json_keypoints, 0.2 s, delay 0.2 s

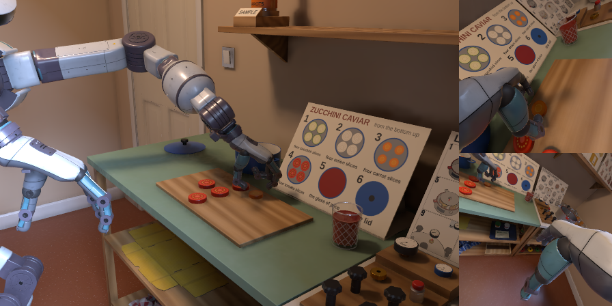R 490 -490 186, 0 0 -100, 100 0 0, 119, tips 21 -14 152, 30 130 154, 6 130 155. L 912 -32 40, 2 0 -100, -99 16 -2, 34, tips 23 -21 139, 23 -96 140, 9 -54 92. Base. Camera 731 -1199 543, 8 95 -32, 100 -9 0
{"right": {"points": [489.9, -490.1, 306.1, 420.5, -490.2, 186.0, 559.5, -490.2, 186.2], "thumb": [21.3, -13.5, 151.9], "index": [30.0, 129.6, 153.6], "middle": [5.7, 130.2, 154.5]}, "left": {"points": [909.8, -31.5, 160.4, 885.6, -27.8, 39.9, 938.5, -36.1, 40.9], "thumb": [23.2, -21.0, 138.6], "index": [23.3, -95.8, 140.0], "middle": [8.6, -54.0, 92.4]}, "base": [0.0, 0.0, 0.000]}

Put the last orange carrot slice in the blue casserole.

{"right": {"points": [490.4, -490.5, 305.9, 421.0, -490.5, 185.8, 560.0, -490.5, 186.0]}, "left": {"points": [909.9, -32.0, 138.8, 885.9, -28.2, 18.3, 938.7, -36.5, 19.4], "thumb": [23.1, -20.9, 138.6], "index": [22.9, -95.6, 139.8], "middle": [8.6, -54.1, 92.2]}, "base": [0.1, 0.0, 0.000]}
